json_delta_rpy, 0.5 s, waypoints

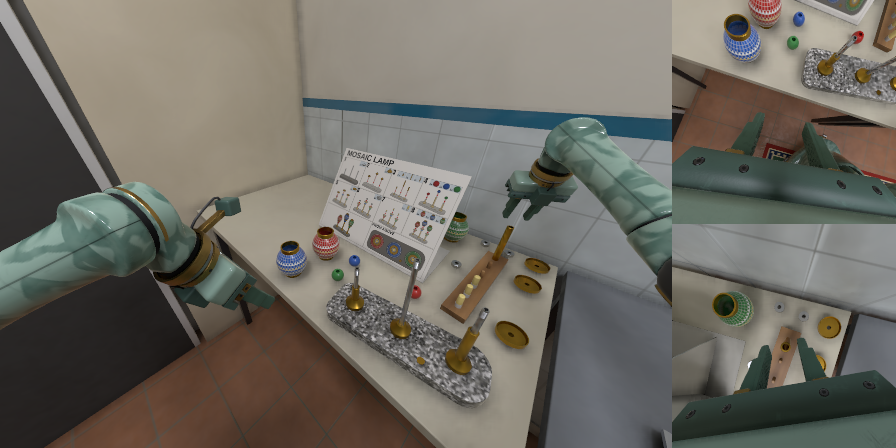R 656 -554 172, 30 -16 -94, -42 -91 1, 37. L 495 88 161, 33 -36 -87, -73 -69 1, 54. Base. Head -8 32. Camera 215 -13 461, 84 -12 -53, -14 -99 0

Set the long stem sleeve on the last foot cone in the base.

{"right": {"position": {"x": 0.3, "y": 2.4, "z": -48.6}}, "left": {"position": {"x": 0.0, "y": 0.1, "z": 0.0}}}
